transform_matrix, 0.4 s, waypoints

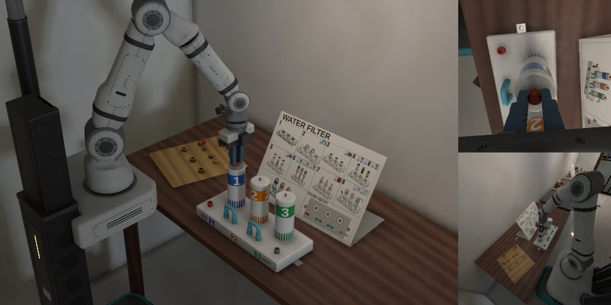R 406 -195 209, -1 1 -100, 100 0 -1, 16. Base. Camera -796 -1515 1375, 56 63 -54, 75 -67 0
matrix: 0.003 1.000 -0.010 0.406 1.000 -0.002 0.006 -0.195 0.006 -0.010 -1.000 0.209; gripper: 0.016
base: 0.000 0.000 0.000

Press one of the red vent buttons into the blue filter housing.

matrix: 0.011 1.000 -0.009 0.406 1.000 -0.011 0.002 -0.195 0.002 -0.009 -1.000 0.193; gripper: 0.000
